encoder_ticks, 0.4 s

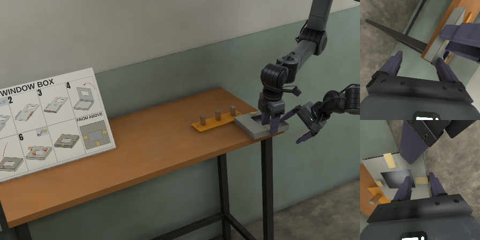R joints 8 7 -30 91 9 -101 28, 429 -139 828, -2 -17 -98, 14 98 -17, 46. L joints 28 23 -88 90 -2 -25 -51, 352 -112 798, 35 -67 -66, 31 -58 75, 87. Torso joints 523. Base. Camera 1454 1162 1709, -41 -79 -45, -86 50 -9
2135,2125,1705,3086,2148,903,2369,46,2364,2306,1046,3072,2029,1759,1462,87,523,0,0,2048

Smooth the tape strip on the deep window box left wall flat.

2133,2126,1710,3089,2147,903,2366,46,2365,2304,1045,3068,2019,1752,1466,86,523,0,0,2048
